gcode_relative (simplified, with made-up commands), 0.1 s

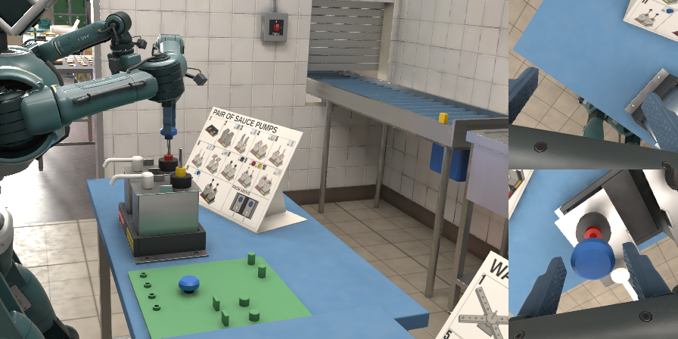R 426 122 275, 0 0 -100, -35 -94 0, 59. L 367 413 317, 15 6 -99, 43 -90 1, 107. Base. Camera 97 -1418 623, 33 90 -28, 94 -34 4

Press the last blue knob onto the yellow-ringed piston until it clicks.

T1 G91 G1 X-2.3 Y-4.9 Z9.6
